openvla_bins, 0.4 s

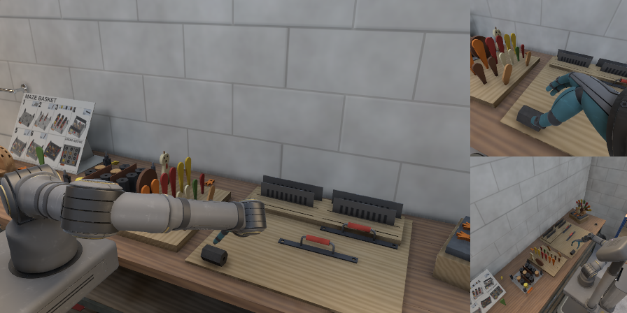R -29 196 985, -54 62 57, 47 -34 81, 58, tips 12 4 105, 18 74 105, 3 74 105. Base. Camera 657, 1 -93 -38

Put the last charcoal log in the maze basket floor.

128 143 133 128 129 129 184 128 128 128 128 128 128 128 128 128 128 128 128
